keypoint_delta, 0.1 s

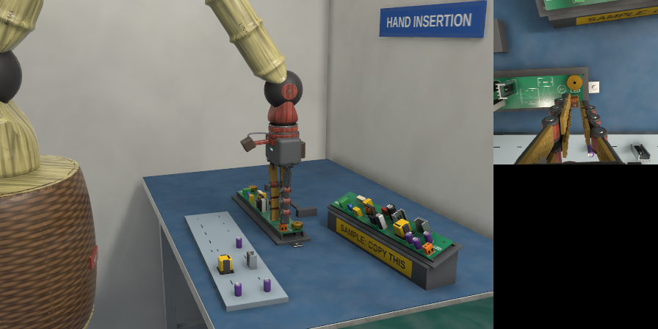R 74 401 1093, -1 100 -1, 31 0 -95, 15. Base. Camera 466, 0 25 97, 100 2 0

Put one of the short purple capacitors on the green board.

R492487474500499509499499490 B500500500
